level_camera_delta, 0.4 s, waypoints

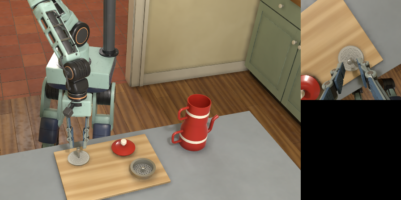R -182 1008 1090, 1 99 -13, -100 0 -3, 32. Camera 1094, 4 59 80, 100 -7 0

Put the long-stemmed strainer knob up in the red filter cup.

R501524494500500500500
